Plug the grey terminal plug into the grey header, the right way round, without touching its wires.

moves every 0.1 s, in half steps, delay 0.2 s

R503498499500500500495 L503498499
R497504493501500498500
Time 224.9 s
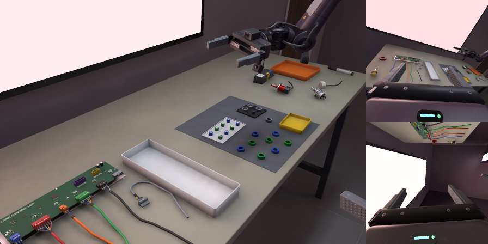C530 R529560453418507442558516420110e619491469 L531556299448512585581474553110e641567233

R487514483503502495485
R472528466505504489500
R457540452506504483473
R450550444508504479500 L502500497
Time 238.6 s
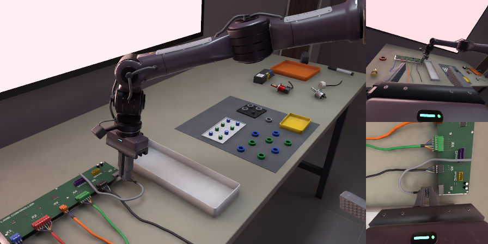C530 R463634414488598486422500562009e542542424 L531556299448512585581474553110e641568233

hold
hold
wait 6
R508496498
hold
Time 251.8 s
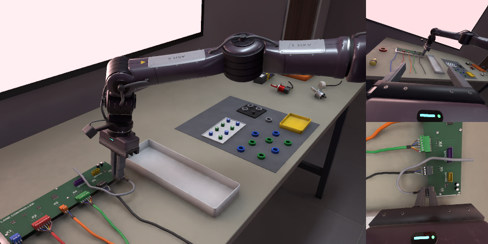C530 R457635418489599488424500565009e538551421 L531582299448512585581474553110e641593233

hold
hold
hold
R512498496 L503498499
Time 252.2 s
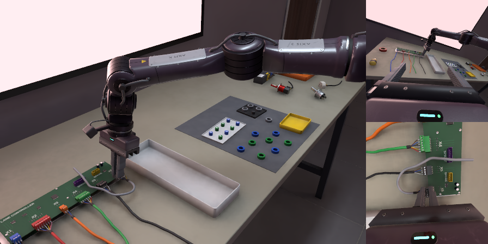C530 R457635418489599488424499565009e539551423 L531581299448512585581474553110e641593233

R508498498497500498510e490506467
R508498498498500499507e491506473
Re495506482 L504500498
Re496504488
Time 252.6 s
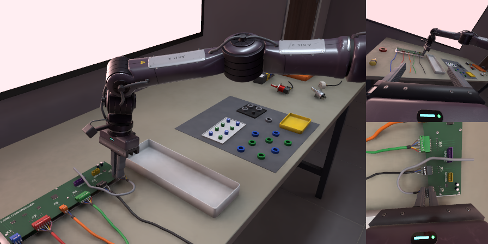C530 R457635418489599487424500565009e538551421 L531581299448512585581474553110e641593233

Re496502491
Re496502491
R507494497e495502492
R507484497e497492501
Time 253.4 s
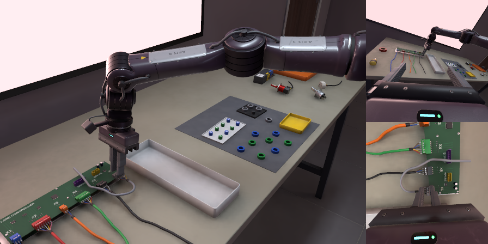C530 R457632417489599487424500565016e538548422 L531582299448512585581474553110e641593233

R536438473512502519537
R534442469512502519500
R530448472511500516516
R525458476509500515500
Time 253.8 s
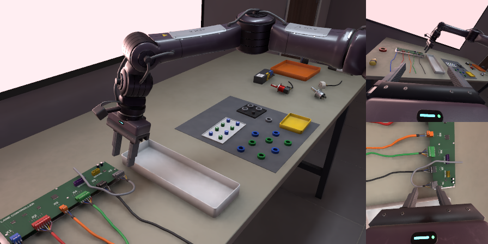C530 R464617412477597495426486565054e547541441 L531581299448512585581474553110e641593233

R522466481507500512503
R516476489505500508500
R512484493502500504500
R508490495502500501500
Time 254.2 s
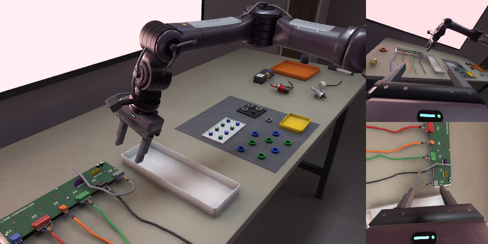C530 R468609408467594501428474564066e552539447 L531581299448512585581474553110e641593233

hold
hold
hold
hold
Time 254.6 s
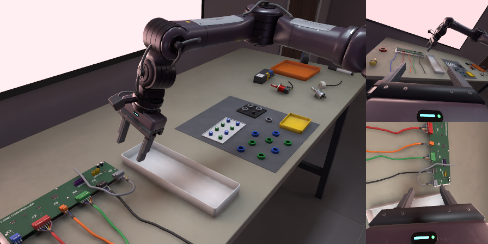C530 R469607407466594502429473564066e553538448 L531581299448512585581474553110e641593233

hold
R500500500
hold
hold
R502498501
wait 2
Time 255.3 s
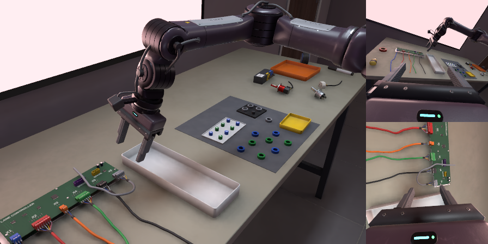C530 R469608407466594502428473564066e553539448 L531581299448512585581474553110e641593233

hold
hold
hold
hold
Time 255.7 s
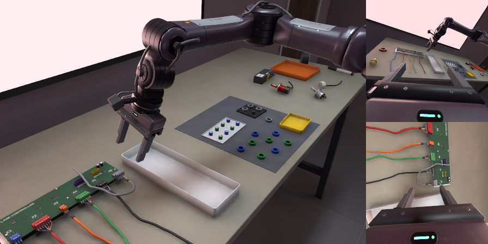C530 R469607407466594502428473564066e553539448 L531581299448512585581474553110e641593233

hold
hold
hold
hold
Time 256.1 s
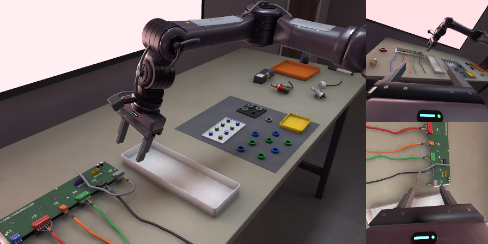C530 R469608407466594502428473564066e553539448 L531581299448512585581474553110e641593233

done
